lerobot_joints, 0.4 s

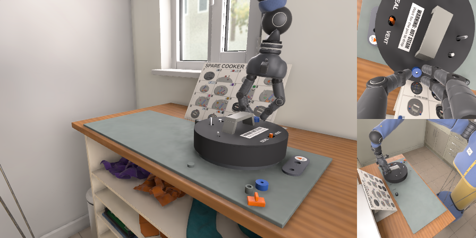R joints 108 30 -119 82 -70 24 18, 883 -212 109, -6 9 -99, -56 82 11, 22, tips 0 -23 177, 15 22 178, -15 22 178. Torso joints 716. Base. Camera 362 -701 278, 43 86 -27, 89 -45 -1
{"j1.pos": 107.7, "j2.pos": 29.7, "j3.pos": -118.9, "j4.pos": 82.0, "j5.pos": -70.4, "j6.pos": 23.6, "j7.pos": 17.8, "grip.pos": 15, "thumb_x.pos": 0.0, "thumb_y.pos": -23.1, "thumb_z.pos": 176.8, "index_x.pos": 15.2, "index_y.pos": 21.9, "index_z.pos": 177.7, "middle_x.pos": -15.2, "middle_y.pos": 21.6, "middle_z.pos": 178.2, "t1.pos": 715.7, "forward.pos": 0.0, "left.pos": 0.0, "turn_left.pos": 0.0}

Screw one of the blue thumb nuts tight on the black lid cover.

{"j1.pos": 111.3, "j2.pos": 22.9, "j3.pos": -129.0, "j4.pos": 77.3, "j5.pos": -68.6, "j6.pos": 33.4, "j7.pos": -25.7, "grip.pos": 14, "thumb_x.pos": 0.0, "thumb_y.pos": -22.7, "thumb_z.pos": 176.1, "index_x.pos": 15.2, "index_y.pos": 21.6, "index_z.pos": 177.6, "middle_x.pos": -15.2, "middle_y.pos": 21.1, "middle_z.pos": 177.6, "t1.pos": 715.5, "forward.pos": 0.0, "left.pos": 0.1, "turn_left.pos": 0.0}
